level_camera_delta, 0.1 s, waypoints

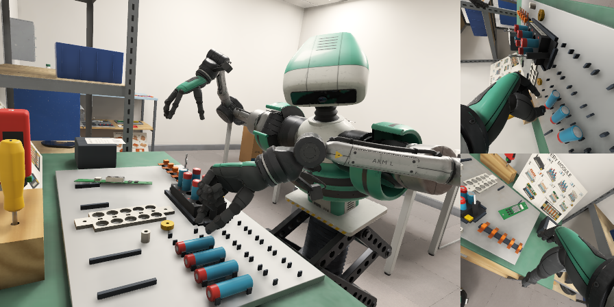R -131 127 971, 1 100 0, -85 0 -53, 96, tips 15 -12 123, 21 106 124, 4 106 125, -13 107 122, -28 104 102. L -12 247 482, -55 74 -39, 54 -4 -84, 13, tips 15 -27 125, 15 -67 125, 6 -43 74, -10 -40 66, -21 -39 60. Base. Camera 313, 3 24 97, 99 -13 0

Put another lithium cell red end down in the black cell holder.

R499501500500500501500t500500500 L500516499499501500499t501501500i499500501m500500500r500500500l500500500 B500500500
